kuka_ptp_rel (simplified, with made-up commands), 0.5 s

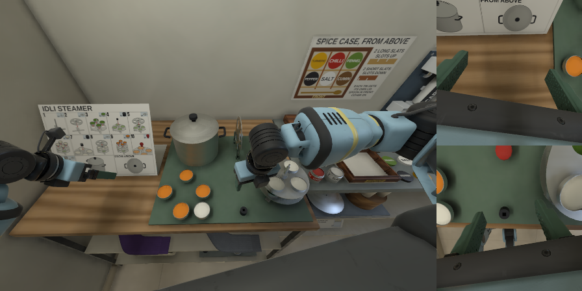R joints 109 45 -98 127 75 -83 80, 404 -172 133, 14 -1 -99, 5 -100 2, 70. L joints 52 47 -20 113 56 -89 9, 531 304 163, 46 -22 -86, -43 -90 0, 110. Torso joints 455. Base. Head -12 45. Camera 164 -17 573, 69 -15 -71, -21 -98 0

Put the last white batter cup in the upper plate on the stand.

R: PTP_REL {A1 -4.63, A2 -19.30, A3 -0.62, A4 -13.76, A5 3.02, A6 1.59, A7 -8.60}
L: PTP_REL {A1 -0.16, A2 -0.03, A3 -0.06, A4 -0.17, A5 -0.06, A6 0.16, A7 -0.11}
